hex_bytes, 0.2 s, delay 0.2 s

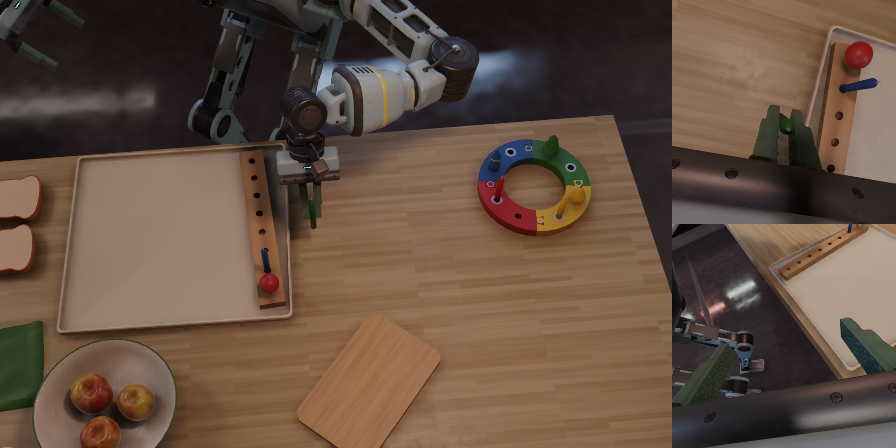R -571 1220 1212, 79 56 -25, -29 -2 -96, 110. L -78 1340 882, 4 90 -42, -99 0 -10, 11. Base. Camera 1464, -2 84 54, 100 2 0

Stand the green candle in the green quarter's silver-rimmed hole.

8008008008008008000007D75AE7D486880B709F17800800800
